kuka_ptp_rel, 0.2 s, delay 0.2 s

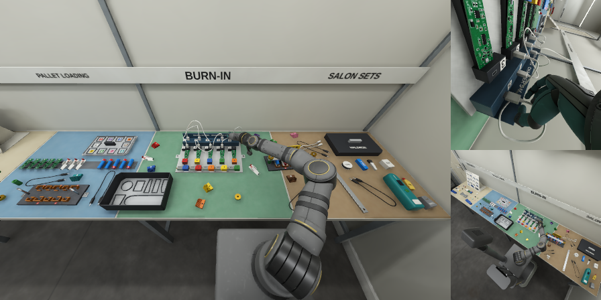R joints 40 79 66 83 -26 -2 -114, 697 107 83, 85 -5 -52, 12 99 10, 8, tips 14 25 91, 15 54 91, 5 37 63. Torso joints 548. Base. Head 0 48. Camera 19 158 699, 67 0 -74, 0 -100 0

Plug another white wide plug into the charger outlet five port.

PTP_REL {A1 -0.06, A2 0.04, A3 -0.02, A4 -0.06, A5 -0.02, A6 -0.02, A7 0.01}
GRIP(1.6)
SET_thumb({thumb_x 0.1, thumb_y 1.8, thumb_z 0.1})
SET_index({index_x -0.8, index_y -1.2, index_z 0.0})
